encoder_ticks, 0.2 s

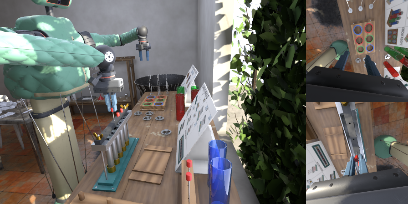R joints 103 70 -113 131 -95 79 -37, 570 -336 255, 1 0 -100, -99 -12 -1, 12. L joints 114 90 -107 139 -85 95 -57, 464 433 369, 0 0 -100, 96 -27 0, 50. Torso joints 839. Camera 946 -962 510, -28 90 -32, 96 27 -7
3218,2849,766,3535,972,2945,1629,12,3351,3078,833,3632,1086,3128,1402,50,839

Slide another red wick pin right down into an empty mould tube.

3192,2845,759,3530,945,2925,1635,0,3350,3078,833,3633,1085,3128,1402,50,839
